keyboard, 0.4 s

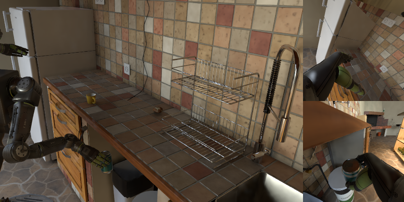R -236 845 1205, 66 70 26, 57 -25 -78, 60, tips 15 10 125, 21 85 125, 4 85 126, -12 80 122, -28 81 109. L -793 352 1646, 86 39 31, 35 -4 -94, 96, tips 15 12 123, 21 -106 124, 4 -106 125, -13 -107 122, -28 -104 102. Camera 1578, 1 38 93, 100 -2 0

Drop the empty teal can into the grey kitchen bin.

R> d11 f65 w64 i4 q9 j1 x15 thumb 1 0 0
